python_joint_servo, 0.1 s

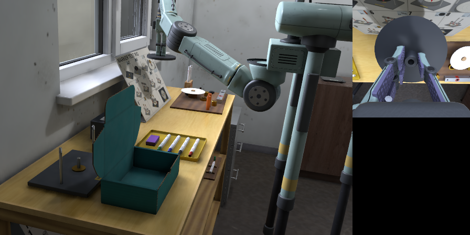R joints 11 113 79 53 -103 -112 -69, 693 -394 281, 0 0 -100, 0 -100 0, 23. Torso joints 618. Base. Camera 259 1217 521, 20 -93 -32, -97 -23 7
arm.servo_j([0.192, 1.976, 1.384, 0.930, -1.799, -1.951, -1.206])
arm.gripper.move(0.023)
torso.move(0.618)
base.move(0.000, 0.000, 0.000)

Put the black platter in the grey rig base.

arm.servo_j([0.190, 1.977, 1.382, 0.931, -1.800, -1.951, -1.206])
arm.gripper.move(0.012)
base.move(0.000, 0.015, 0.000)
